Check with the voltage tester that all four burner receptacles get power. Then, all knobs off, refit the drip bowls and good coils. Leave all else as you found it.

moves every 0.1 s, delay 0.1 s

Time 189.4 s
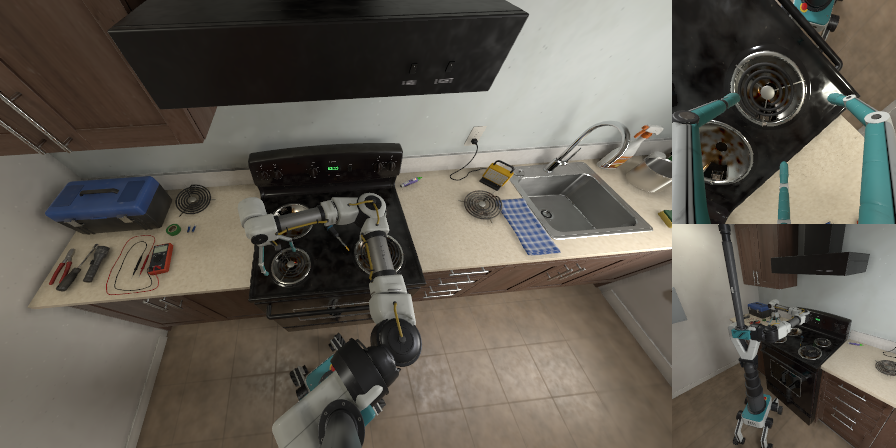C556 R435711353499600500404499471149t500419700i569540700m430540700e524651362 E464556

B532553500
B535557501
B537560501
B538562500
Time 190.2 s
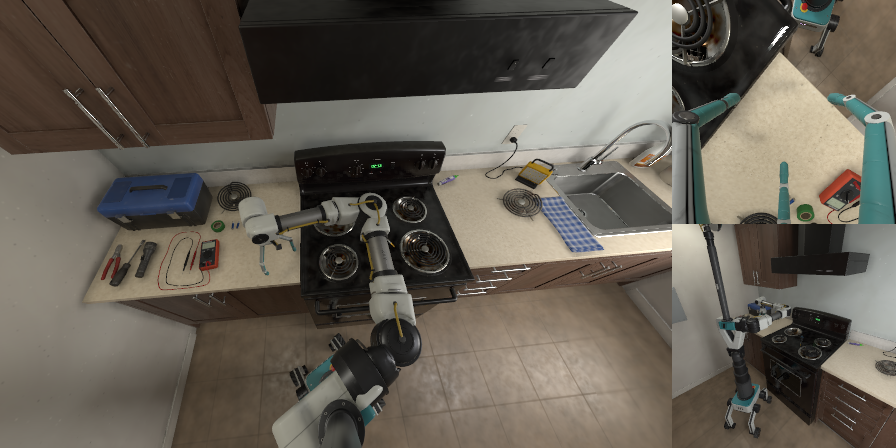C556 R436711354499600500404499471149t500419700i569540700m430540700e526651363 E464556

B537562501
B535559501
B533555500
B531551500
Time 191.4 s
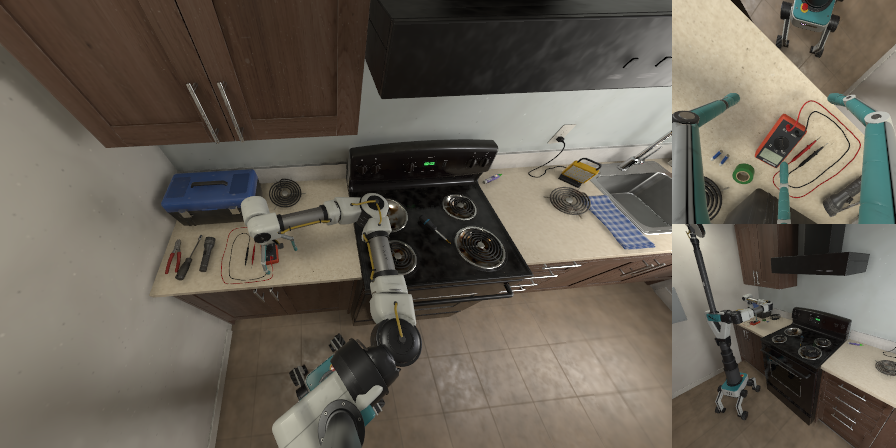C556 R439711355499600500404499471149t500419700i569540700m430540700e531651364 E464556

B513512500
B524522499
B534532500
B542540500
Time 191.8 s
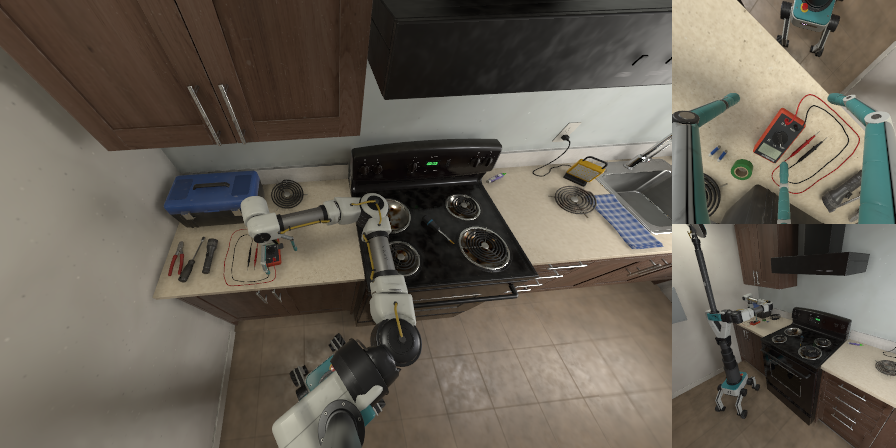C556 R436711355498600500404498471149t500419700i569540700m430540700e525651362 E464556

B546543500
B546542500
B543538500
B537532500
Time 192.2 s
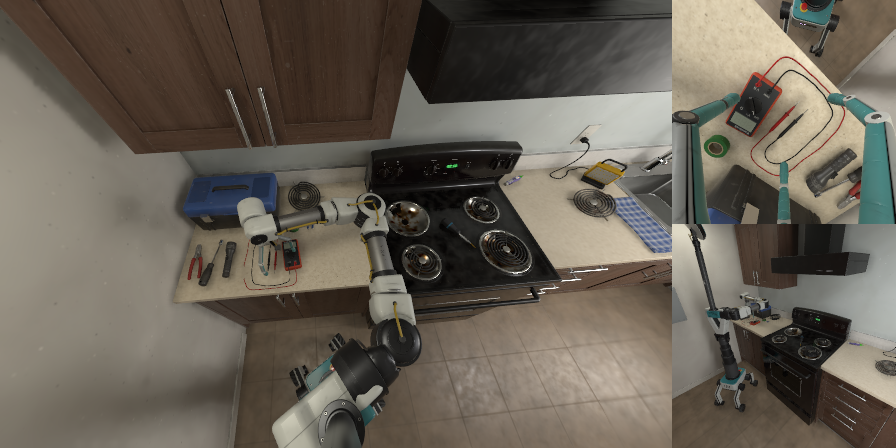C556 R436711354500600500404500471149t500419700i569540700m430540700e526651362 E464556

B527523500
B516513500
hold
hold
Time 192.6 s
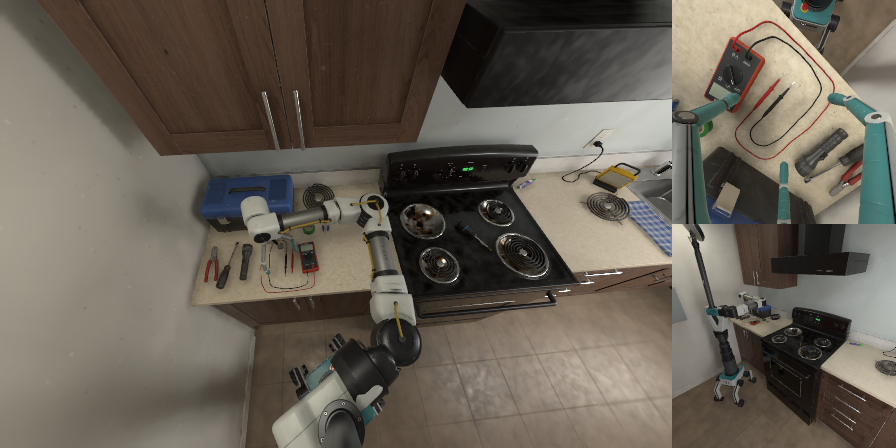C556 R439711356500600500404500471149t500419700i569540700m430540700e532651364 E464556

hold
hold
hold
hold
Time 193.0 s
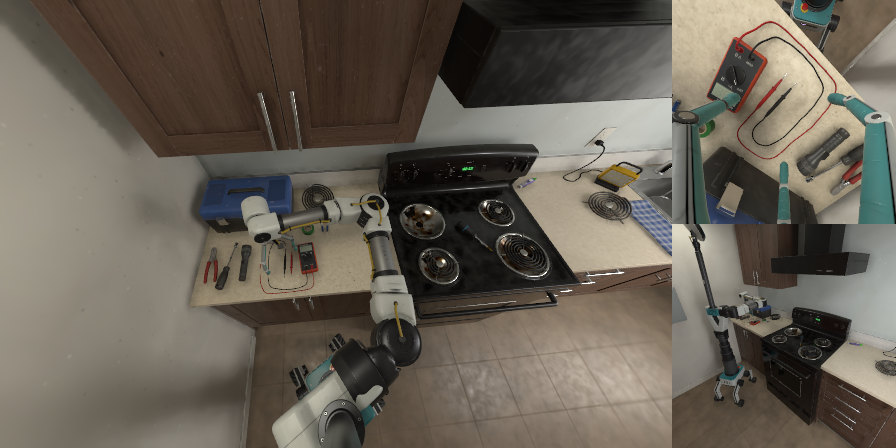C556 R438711355499600500404499471149t500419700i569540700m430540700e529651363 E464556

hold
hold
hold
hold
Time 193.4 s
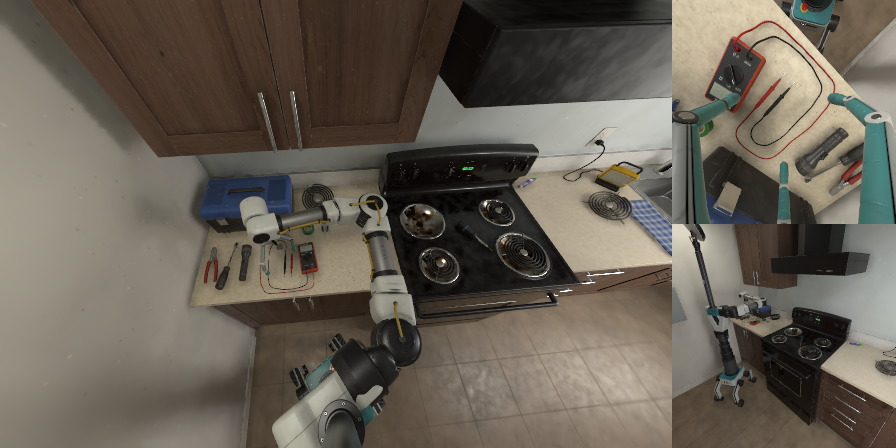C556 R437711355499600500404499471149t500419700i569540700m430540700e528651363 E464556

E494500
E473500
E440500
E405500
E378500
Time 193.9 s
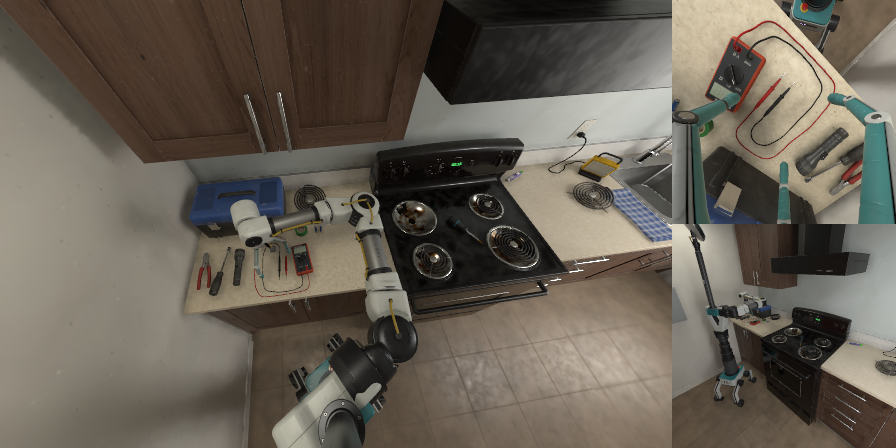C556 R427711349499600500407499463149t500419700i569540700m430540700e517651365 E460556

E365500
E369500
E389500
E424500
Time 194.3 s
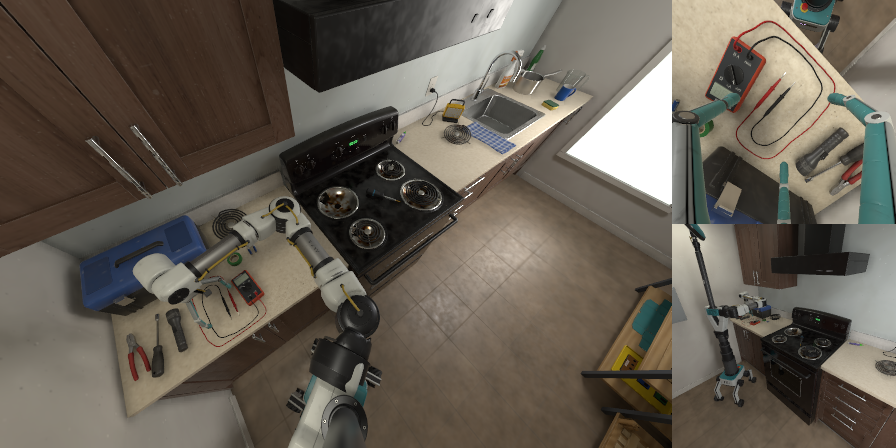C556 R380711298499600499438499422149t500419700i569540700m430540700e450651357 E430556

hold
hold
hold
hold
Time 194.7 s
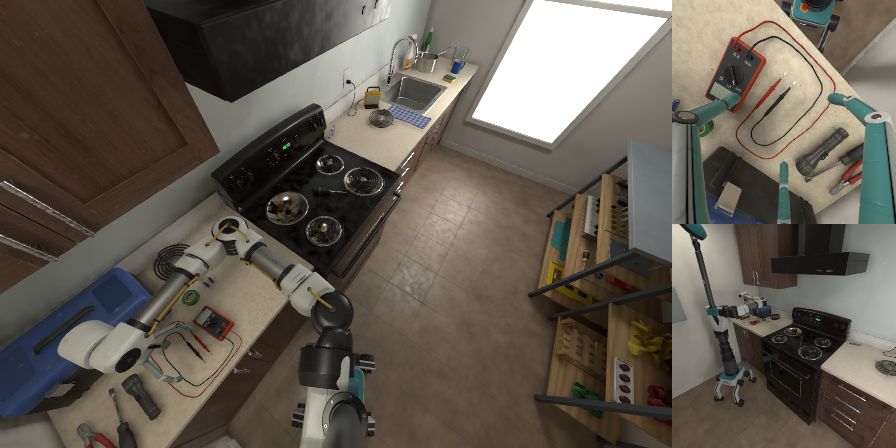C556 R367711266500600499460499408149t500419700i569540700m430540700e420651340 E415556

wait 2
R502499500t500499500i501501500m499501500
R504498509500500501500t500493500i506503500m494503500
R507498522t500488500i511506500m489506500
R511497541500501503500t500485499i513507499m487507499
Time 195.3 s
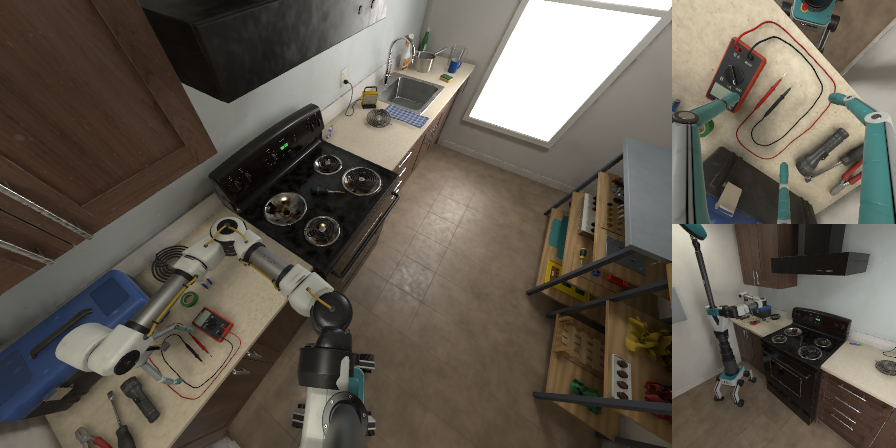C556 R367711265500600499460499408151t500418700i570541700m429541700e420651340 E415556

R514497557500501504500t500485495i514508495m487508495
R515496569501501505500t500488494i511506494m490506494
R513496576501501504500e554502548
R505497578501501504500
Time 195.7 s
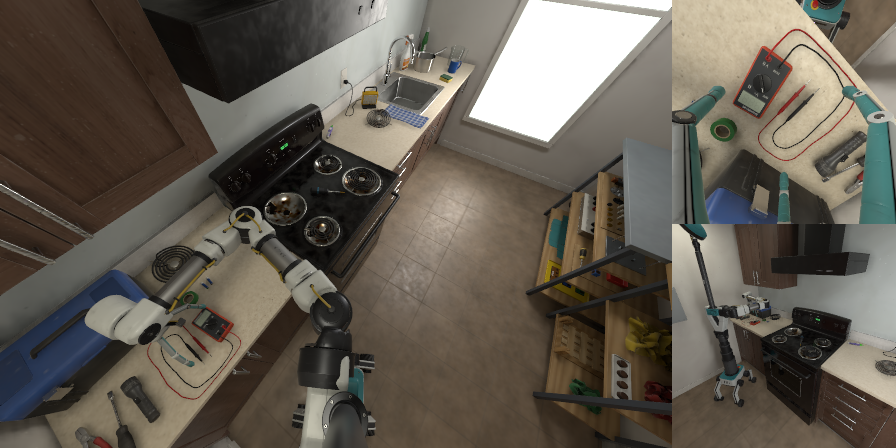C556 R371711283495600499460497409175t500396695i590552696m411552695e432653354 E415556

R496498578501501505500
R485499575501501505500
R474499572501501505500
R462500566501501505500
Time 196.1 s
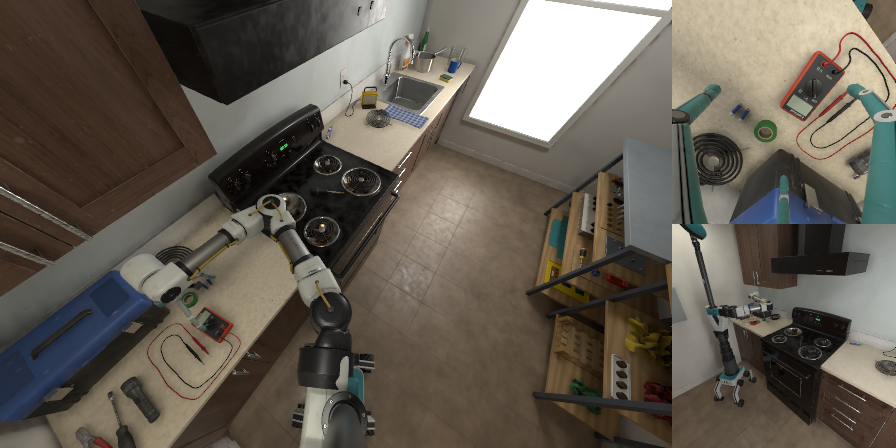C556 R369711310489599500459495409175t500393693i592553694m408553693e448655366 E415556

R453501560501501505500
R444501554501501505500e485501492
R439502548501501505500e476500486
R436502546502501505500e468499480
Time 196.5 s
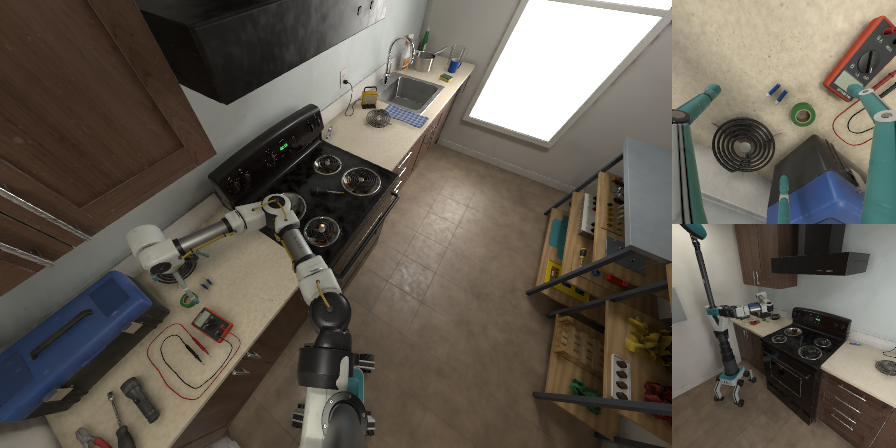C556 R354711332485599499458493409175t500393693i593553694m408553693e449656366 E415556

R436502543502501505500e464501475
R441508539502501505500e464502473
R448514533501501504500
R463519521501501503500
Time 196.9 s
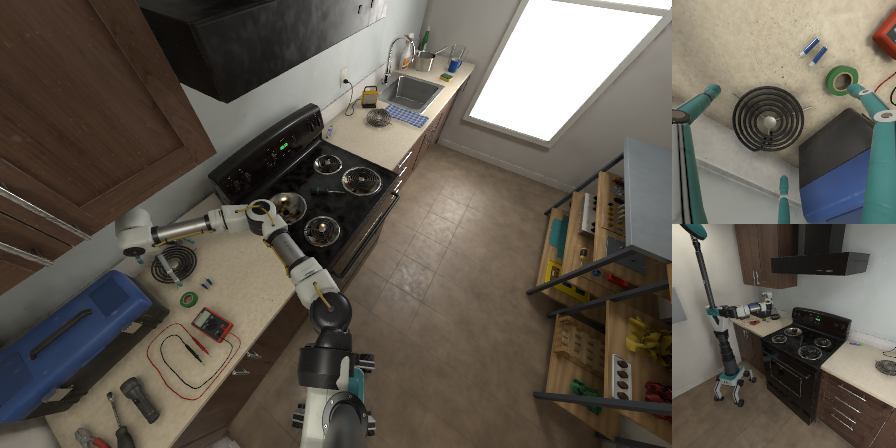C556 R333712348480598500458492410175t500393693i593553694m408553693e438655358 E415556

R477519511
R490515503
R496510500
R499505499
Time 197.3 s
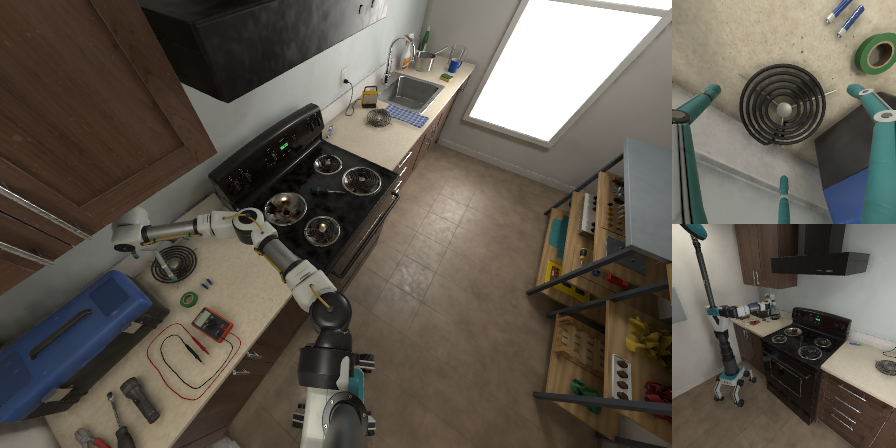C556 R323719354479598501457491410175t500393693i593553694m408553693e431657352 E415556

hold
hold
hold
hold
hold
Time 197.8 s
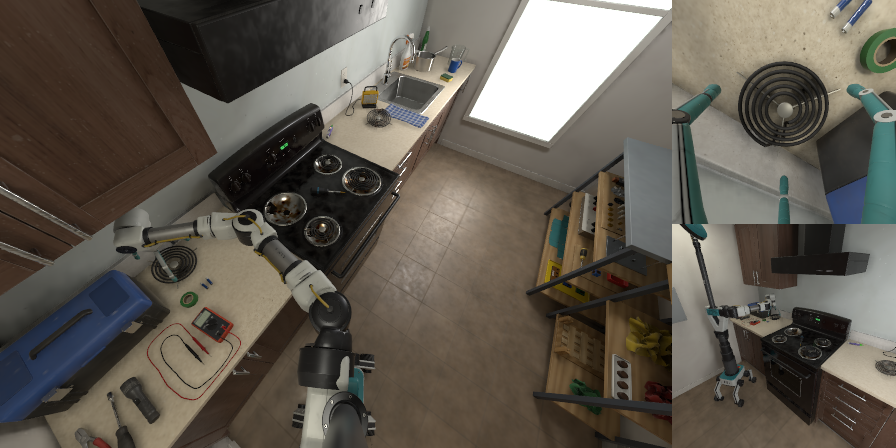C556 R322721355478598501457492410175t500393693i593553694m408553693e430658352 E415556

R502498498
R502498497
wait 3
R501508498
R501518497
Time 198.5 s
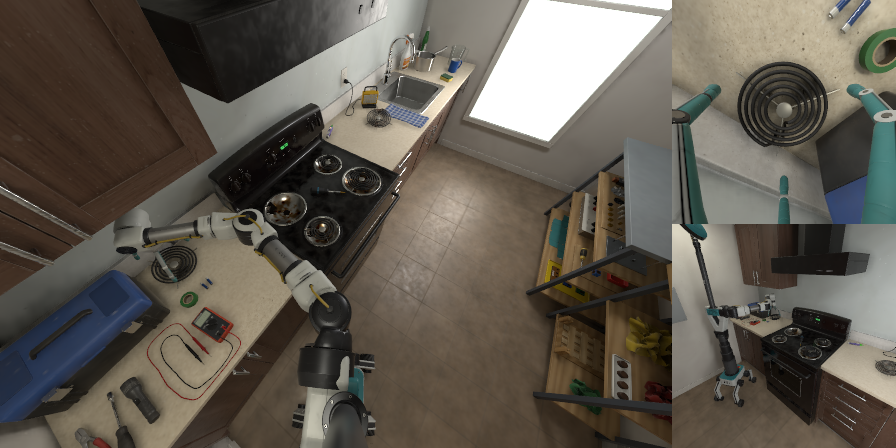C556 R322720354478598501457491410175t500393693i593553694m408553693e431658352 E415556

R500529497
R497532498
R496529499500499501500
R497522499
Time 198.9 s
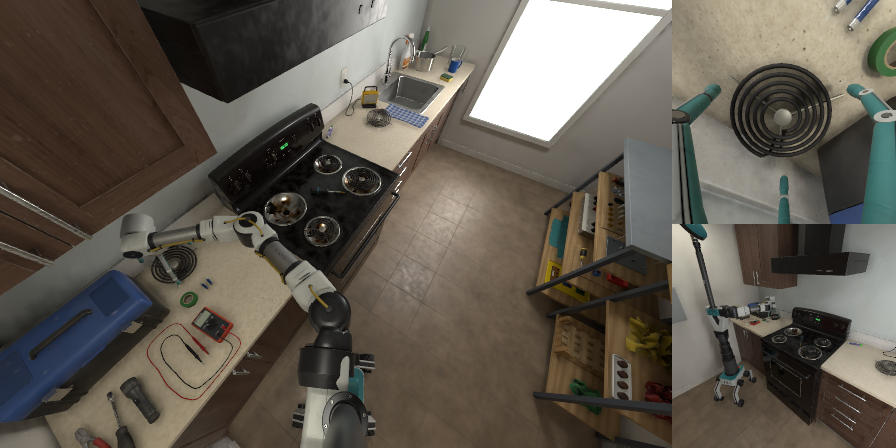C556 R321729354478598501457491410175t500393693i593553694m408553693e430662351 E415556

R498512499
hold
hold
Rt500503502i497498502m501499501
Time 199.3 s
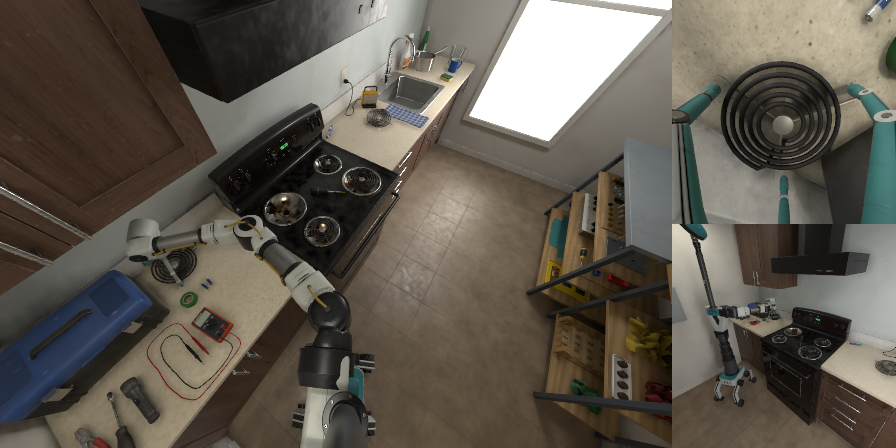C556 R320735354477597501458491410175t500393693i593553694m408553693e429664350 E415556

Rt500508505i492495505m506497504
Rt500512505i489494505m509495506
Rt500512504i490494504m509495505
Rt500499499i502501499m508495502
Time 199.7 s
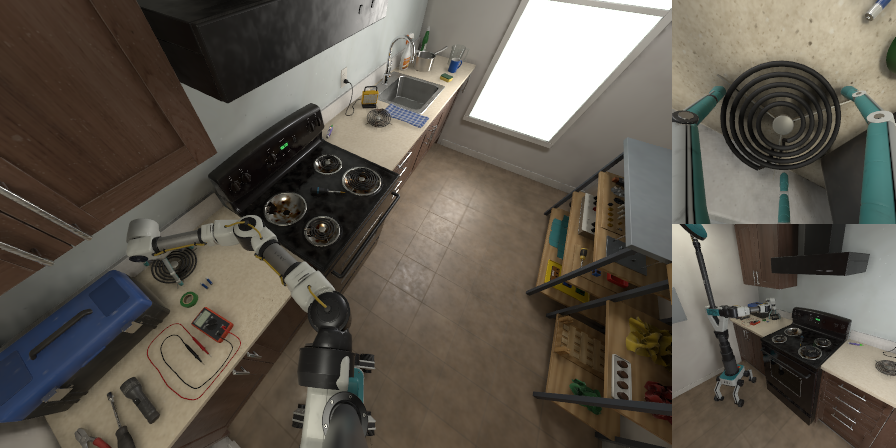C556 R320735354477597501458491410175t500399697i587550697m412551696e429665351 E415556

Rt500504502i495496503m506496503
Rt500513505i483490506m515491506
Rt500523507i472485508m524486508
R502497498t500523506i472484507m527484507
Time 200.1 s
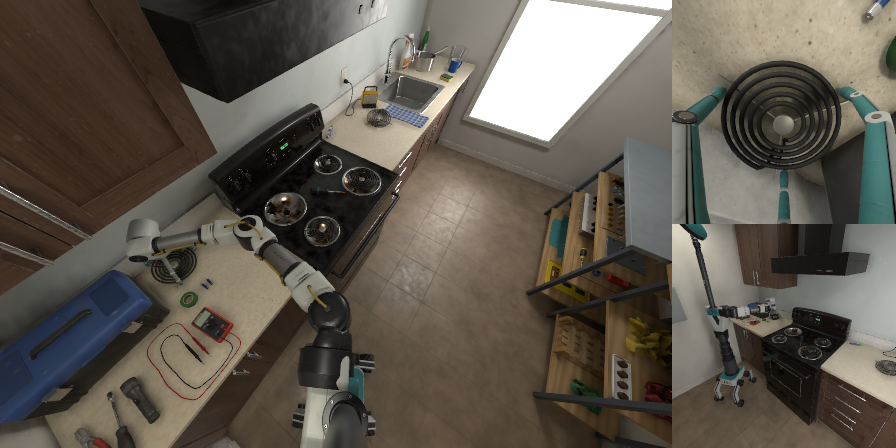C556 R320735354477597501458491410175t500401698i584548699m416549699e429664351 E415556

R503488497
R506475495i473483507
R509456494e505481506
R512443492
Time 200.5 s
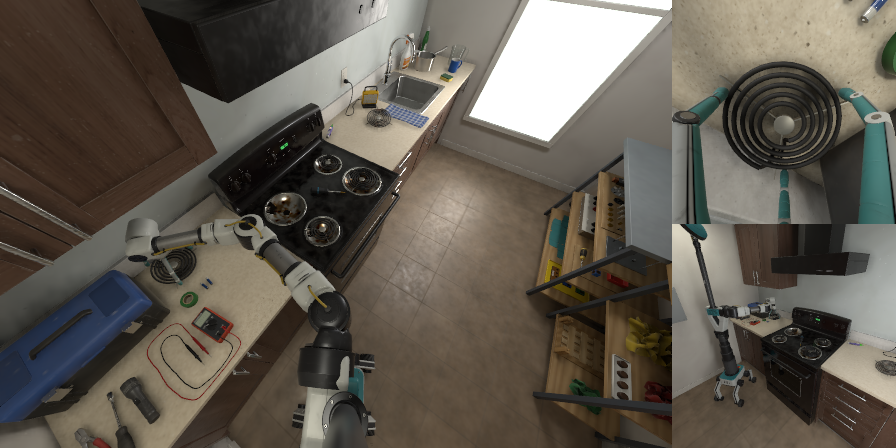C556 R321734353478597501458491410175t500403698i584549699m416549699e430663351 E415556

R511444492
R509455493
R506473495
hold
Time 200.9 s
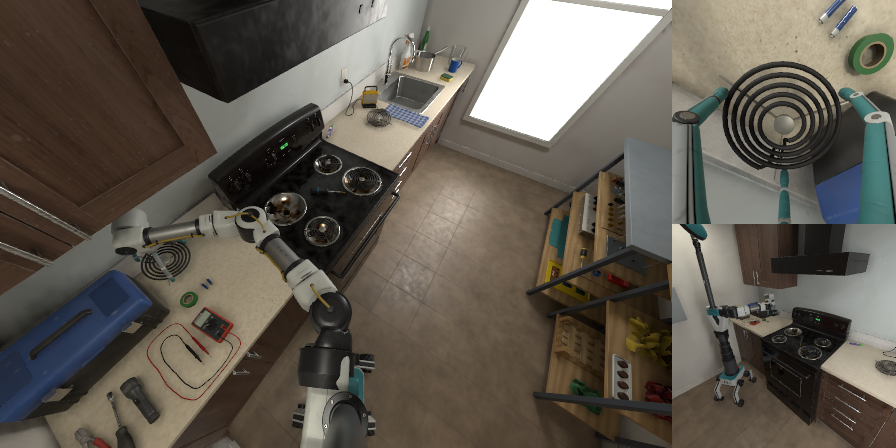C556 R323717351477597501458491410175t500403698i584549699m416549699e432656354 E415556

hold
hold
hold
R511497505500500499500
R523498514
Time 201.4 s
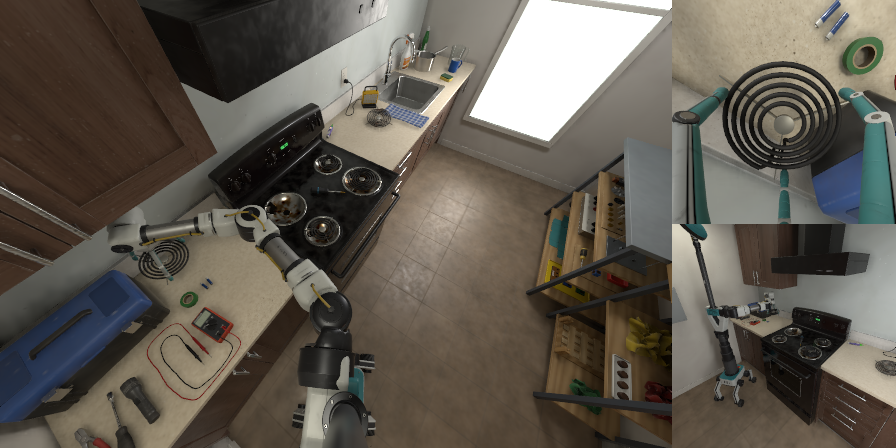C556 R324713351477597501458491410175t500403698i584549699m416549699e433655354 E415556

R540498526500501498500
R553499535500501498500e542502532
R563499542500501497500e553500535
R568501545500500496500
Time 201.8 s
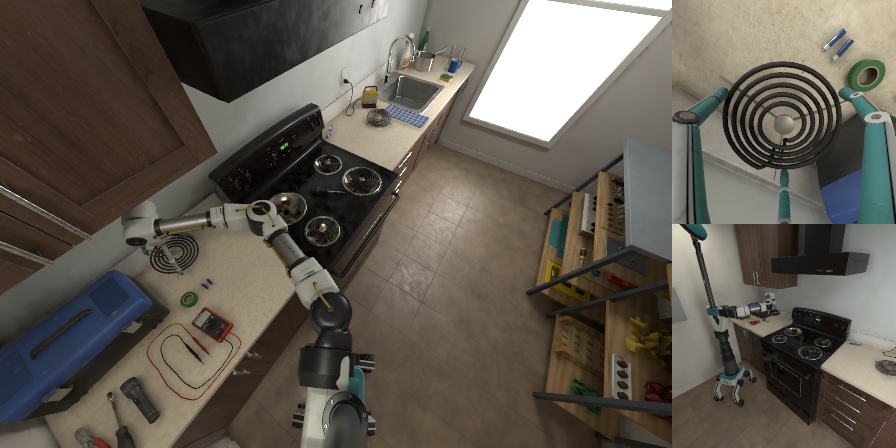C556 R333713357479598501457492410175t500403698i584549699m416549699e442656361 E415556

R570501546500500496500
R569500546500500496500
R569500546500500496500
R570500546500500496500
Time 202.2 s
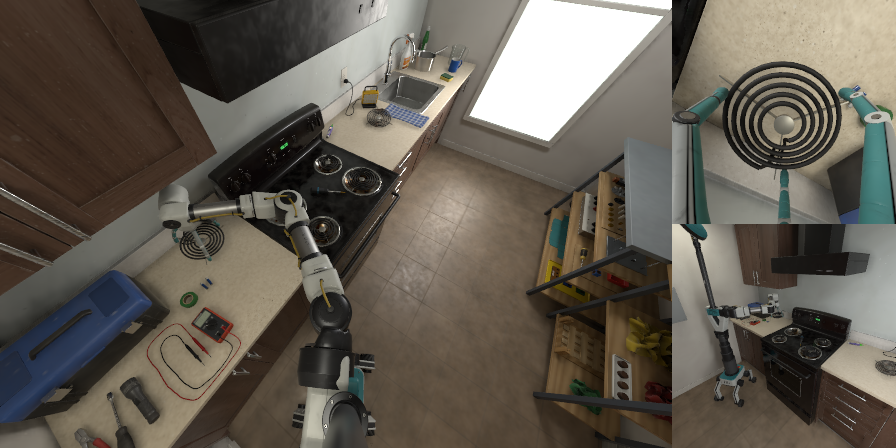C556 R358714374483598501457494410175t500403698i584549699m416549699e463656372 E415556

R569501546499501496500
R569500546500501496500
R569500546500501495500
R569500545500500495500
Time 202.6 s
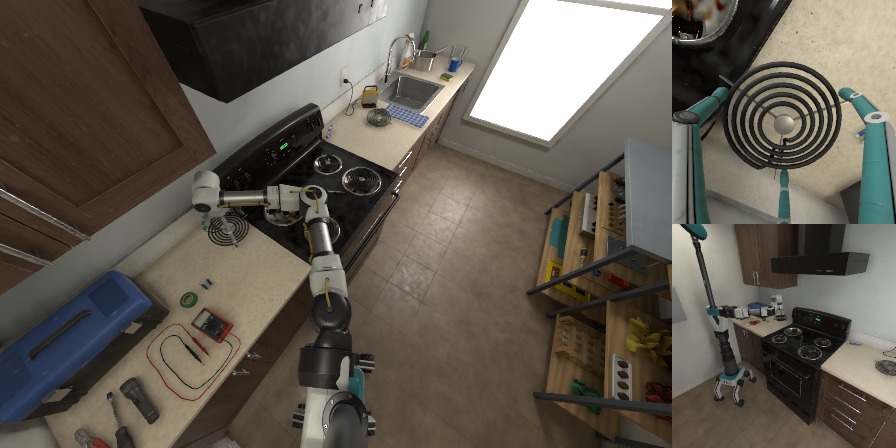C556 R382715390487599501456495410175t500403698i584549699m416549699e483657377 E415556

R569500546500500496500
R569500546500500496500
R570500546500501496500
R569500546500501496500
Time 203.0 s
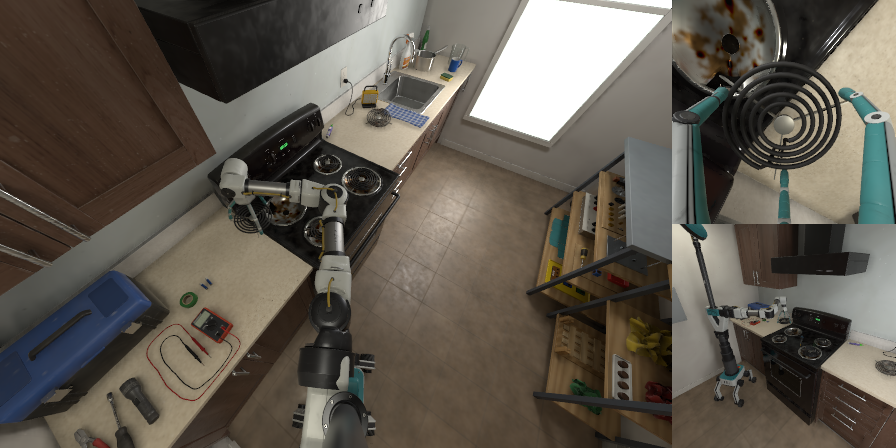C556 R406716406492600501456497410175t500403698i584549699m416549699e500656378 E415556

R569500546500501496500e534501497
R569501546500500496500t501521506i473482508m526485507e530504496
R568504545500500496500e524504496
R563510542500500496500
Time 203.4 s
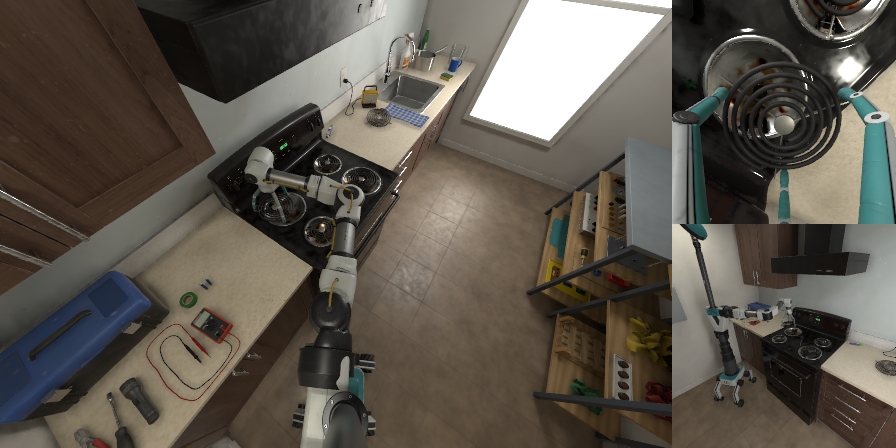C556 R430717422496600500455498411175t500403698i584549699m416549699e513656376 E415556

R547523530t501520506i472482508m525484507
R528535517t501521506
R510534506t501521506i471483508
R501525501t501521506i472483507
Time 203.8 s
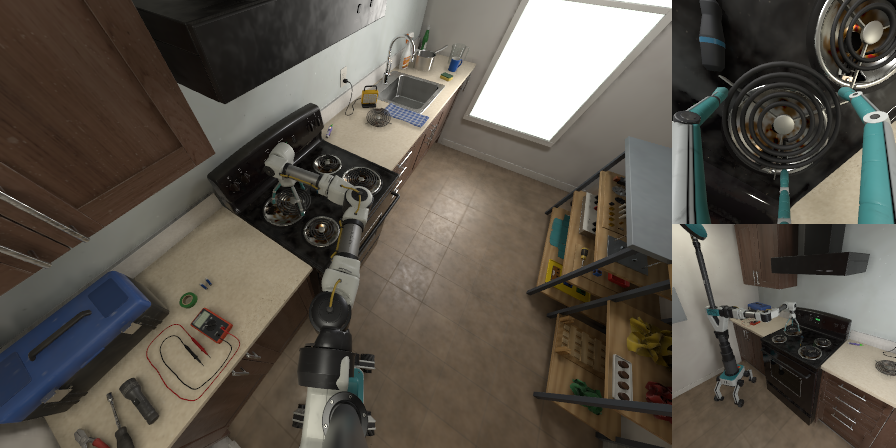C556 R447725434499600500455499411175t500402698i584548699m417549699e519657375 E415556

R496513499t501521506
R495506498t501521506
Rt502521506
Rt502521506
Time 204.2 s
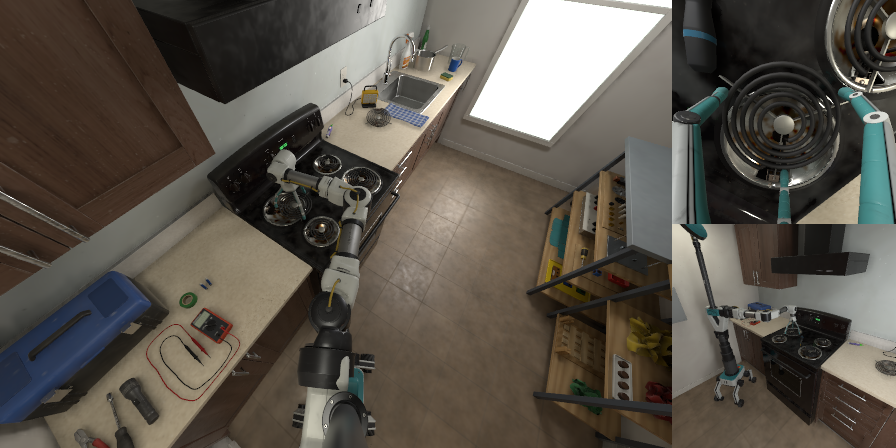C556 R447733435500600500455500411175t500402698i584548699m416549699e519657375 E415556

Rt502521506
Rt502521506
Rt502521506m525485507
R500498499t502521506
R494503499t502521506
R487507499500500499500t502521506
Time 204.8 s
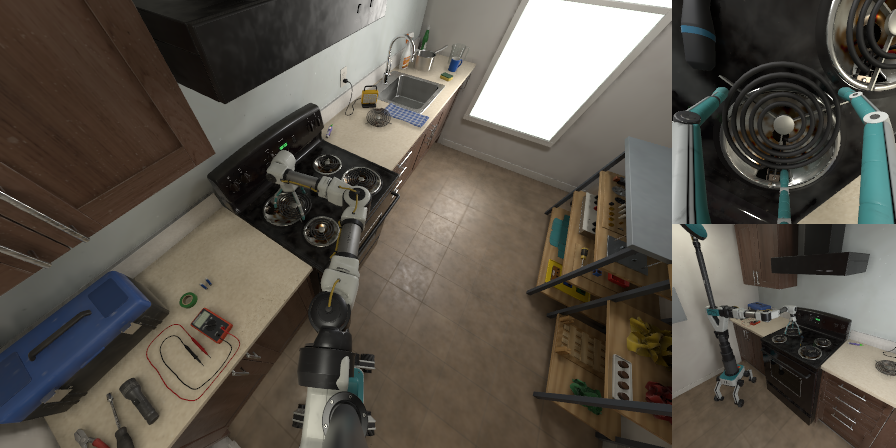C556 R446733435500600500455500411175t500402698i584548699m416549699e518657375 E415556

R482508499t502521506
R482505499500499499500t502521506
R485501500t502521506
R487498499t502521506
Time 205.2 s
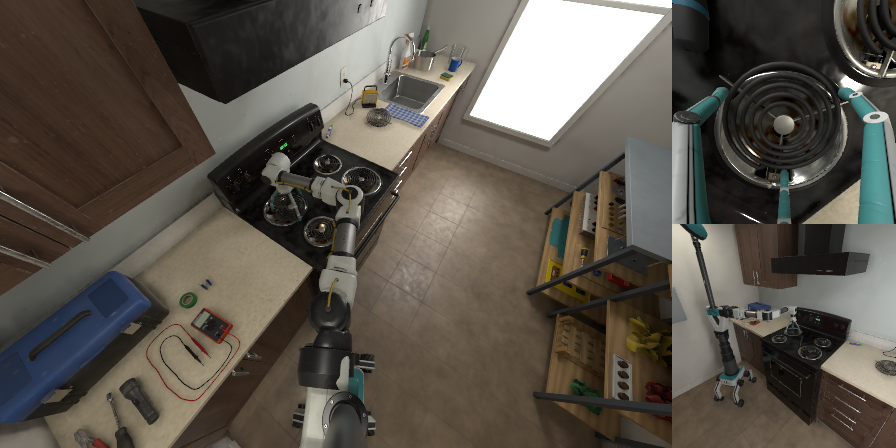C556 R440737435501600500455500411175t500403698i584548699m416549699e513657376 E415556

R488497499t502521506
R489497499t502521506
Rt502521506
Rt502521506
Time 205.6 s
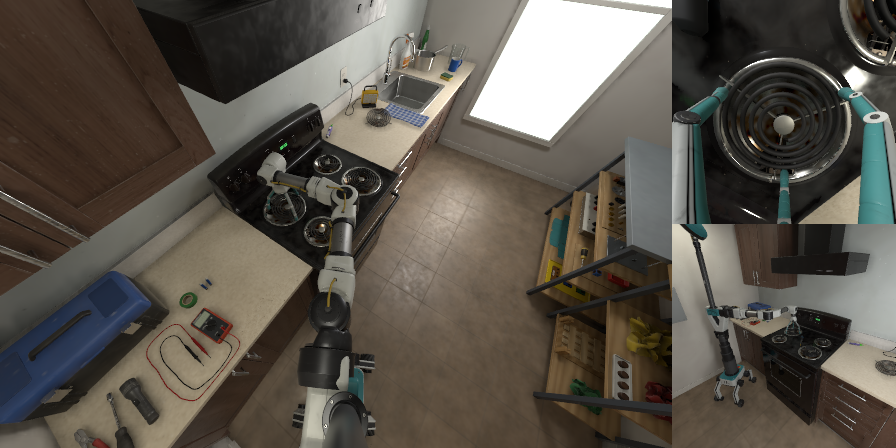C556 R437737436501600500455500410175t500403698i584548699m416549699e509657377 E415556

Rt502521506
R501497498t502521506
Rt502521506
Rt502521506
Rt502521506
R499497498t502534507i455473508m541475508
R496497499t502547508i439464506m557466507
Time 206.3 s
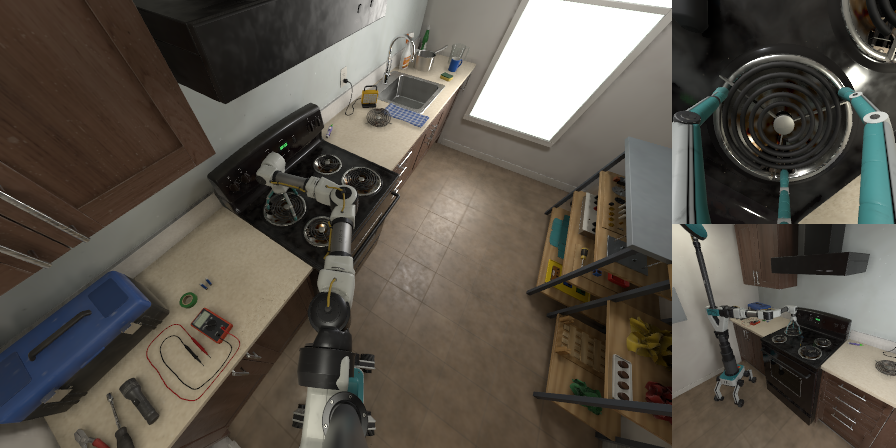C556 R436737436501600500455500410175t500403698i584548699m416549699e508657377 E415556

R492498499t502547507i438463505m558465506
R491498499t502547507i438462505m559465506
R490498499t502546507m559464506
R490498499t502546507i439462505
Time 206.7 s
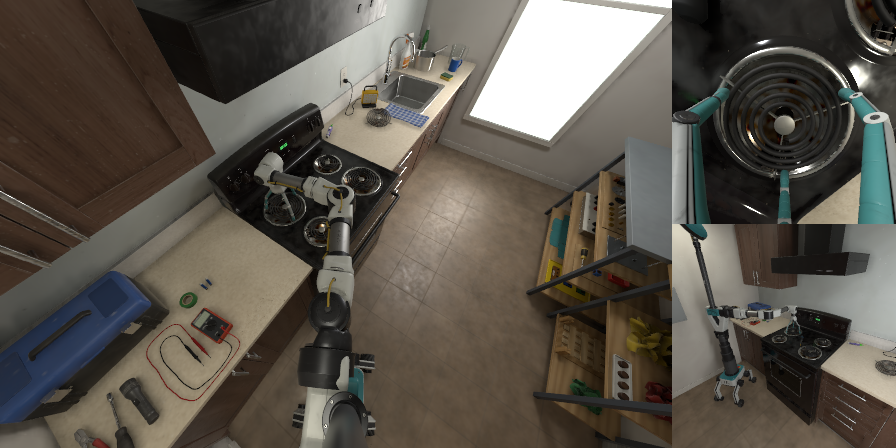C556 R433737436501600500455500410175t500404698i583549699m417550699e505657377 E415556

R490498499t502546507
R488498499t502547507m557464506
R487499499t502547507i436464506m555464506
Rt502547508i434466506m553464506
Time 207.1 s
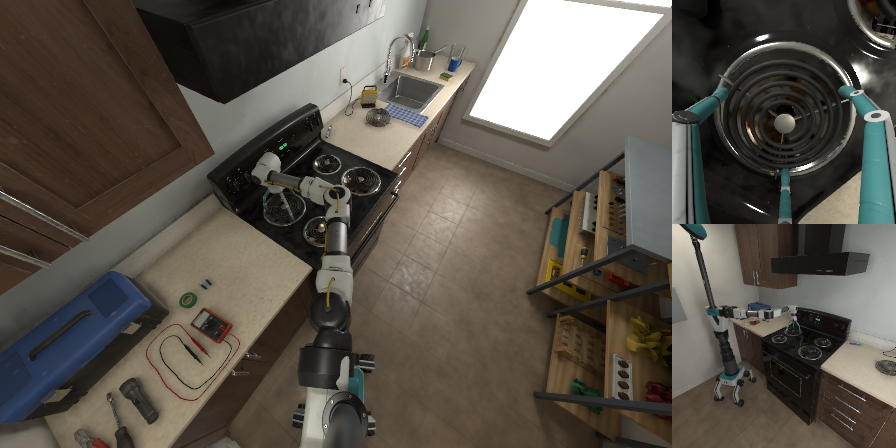C556 R430737437501600500455500411175t500403698i587547698m420549699e501658378 E415556

R493499498i436466507m557463505
R499498498
R505497498
R510497497
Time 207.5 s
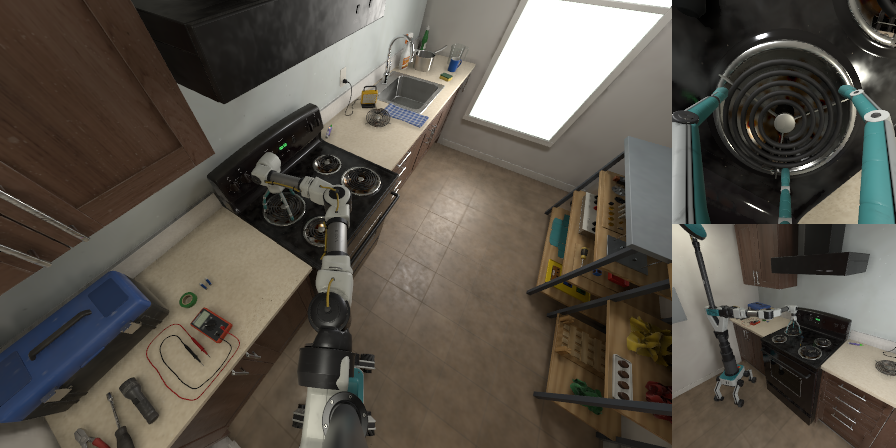C556 R430737437501600500454500411175t500403698i586547698m420549699e501658378 E415556

R512496497
Ri439465506m560464505
R509496497i442464506m562465506
hold
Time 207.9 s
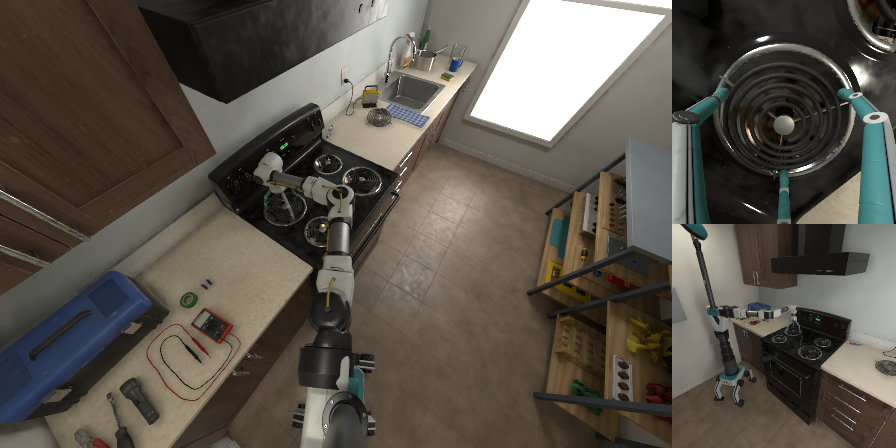C556 R433737436501600500456500410175t500404698i582549699m416549698e506657377 E415556

Ri445462506m564466506
hold
R506497498t499523506i473481507m532483508
R504497498t500501500i500501500m500500501
R502497498t500499500i501501500m499500500
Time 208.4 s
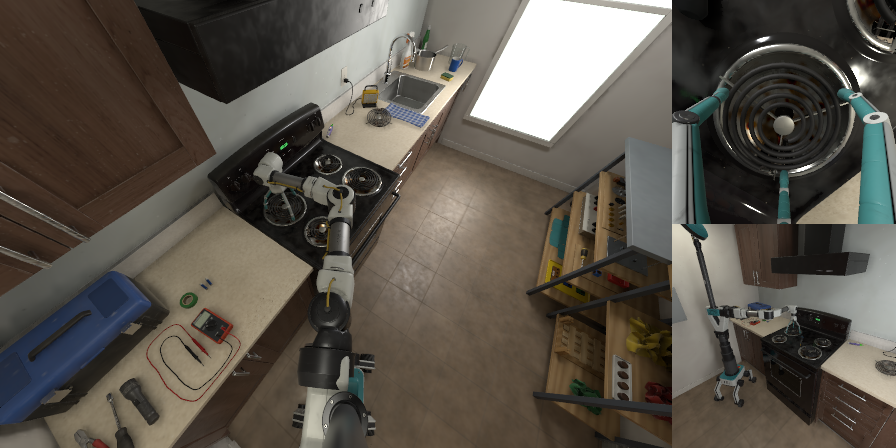C556 R433737436501600500456500410175t500404698i582549699m415549698e506657376 E415556

Rt500498500i502500500m500500499
R501492498t500498500i502500499m501500499
R501481499t500498500i502501499m500500499
R505464496t500492496i507503496m494504495
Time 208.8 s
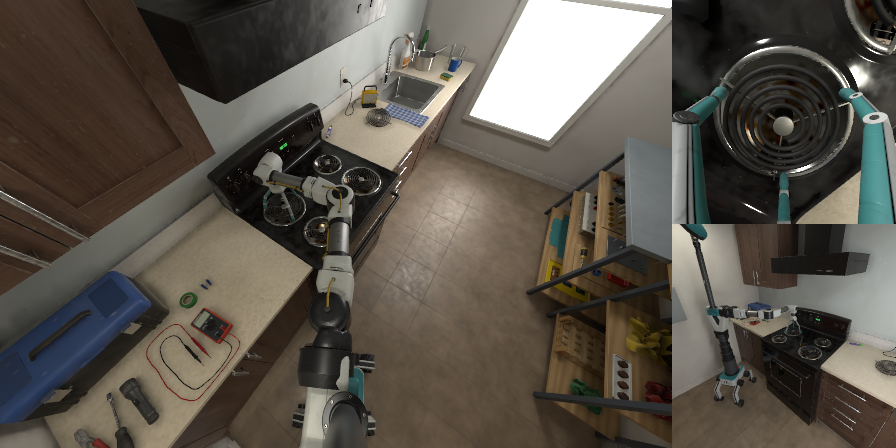C556 R433736436501600500456500410175t500401698i584550699m412551696e505657377 E415556

R512449491t500492495i507503495m492504494
R523441483t500495497m495503497
R535442474t500499499m500500501e534502496
R545446468t500501500m503498502
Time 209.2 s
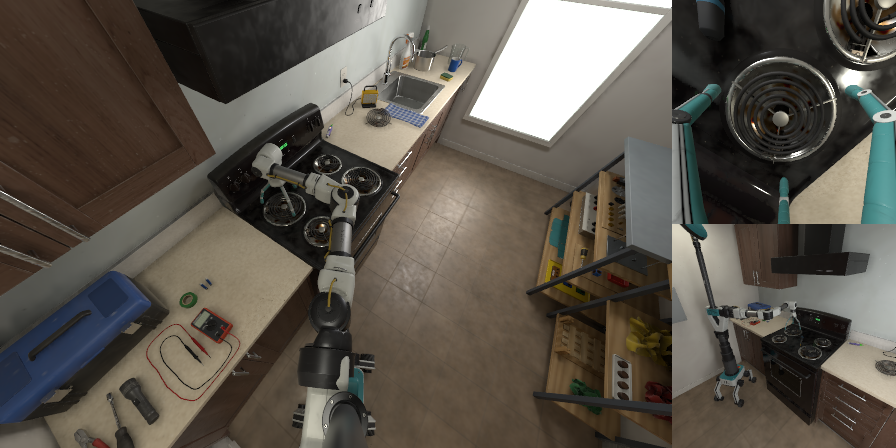C556 R436722434500600500456500410175t500393693i591553694m405555691e509656377 E415556

R550451464i501500500
R551453463e547492486
R550455463e546479484
R544459467e541472483
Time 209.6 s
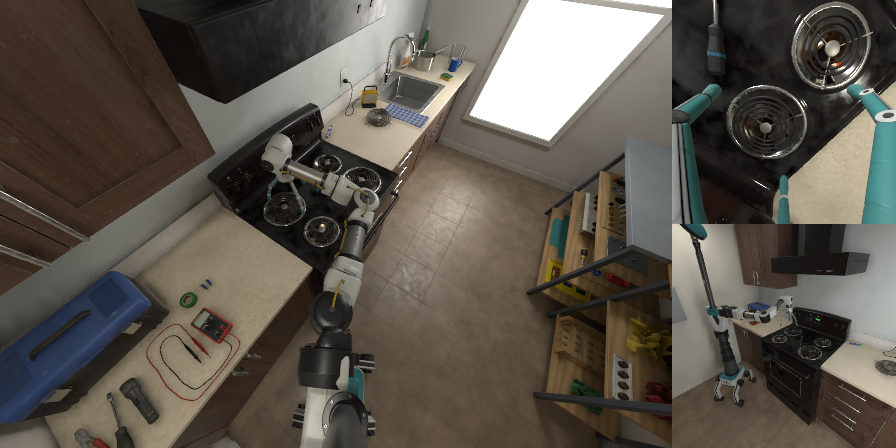C556 R449706425500600501455501410175t500394693i592553693m408553693e526657373 E415556

R535466474e531473485
R523478483e520480489
R511488491
R504495496
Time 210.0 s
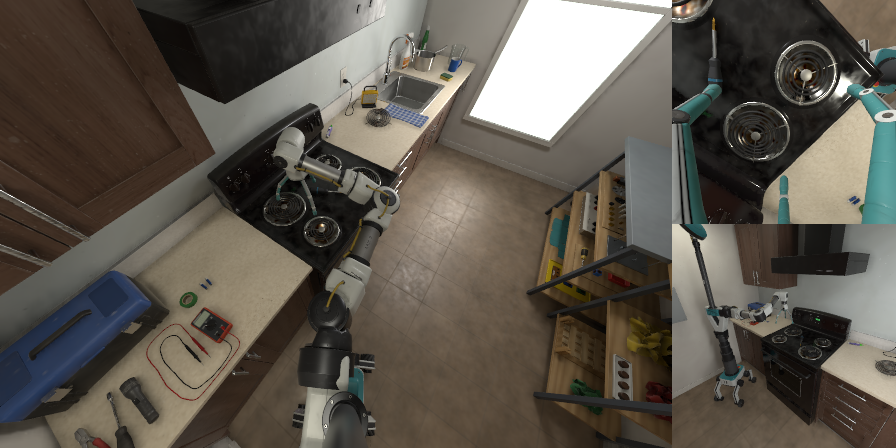C556 R463693415500600501455501410175t500394693i592553693m408553693e539648368 E415556

hold
hold
hold
hold
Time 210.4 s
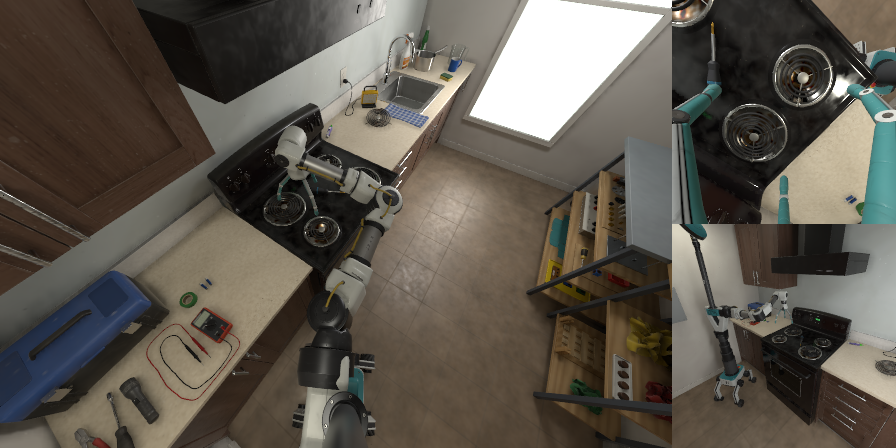C556 R465692413501600500456500410175t500394693i592553693m408553693e540647367 E415556

R499499499
hold
R499499499
hold
hold
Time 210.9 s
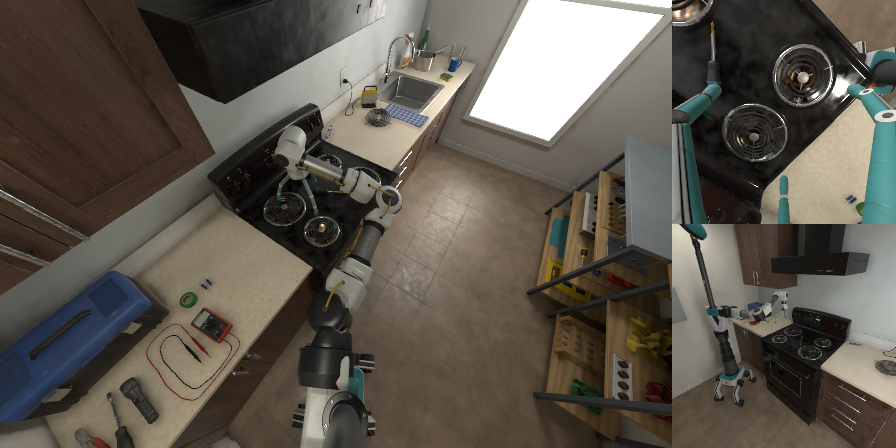C556 R465692413501600500456500410175t500394693i592553693m408553693e539647367 E415556

R500499498
hold
hold
hold
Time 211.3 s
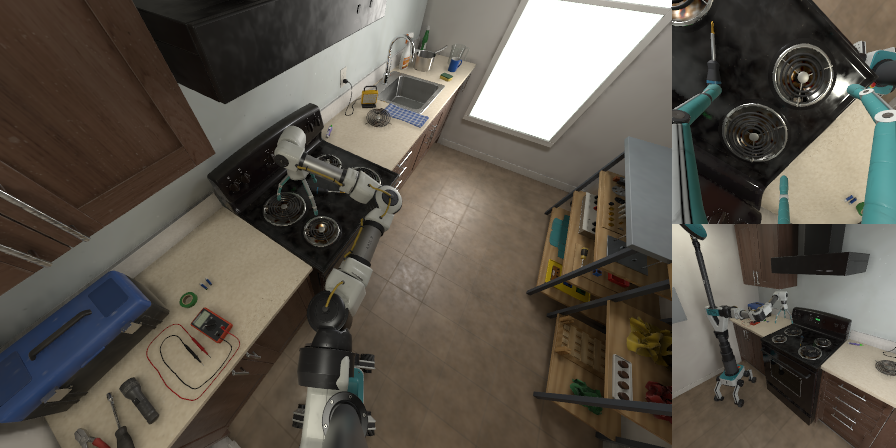C556 R464692413501600500456500410175t500394693i592553693m408553693e539647367 E415556

hold
hold
hold
hold
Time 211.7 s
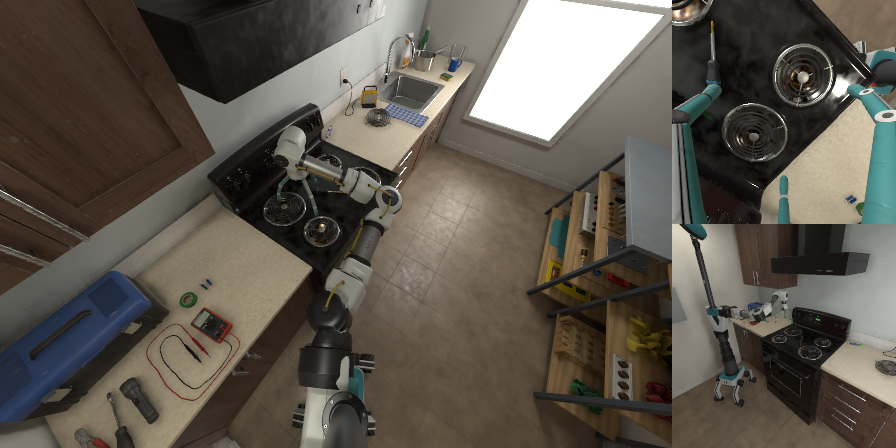C556 R464692413501600500456500410175t500394693i592553693m408553693e539647367 E415556

done
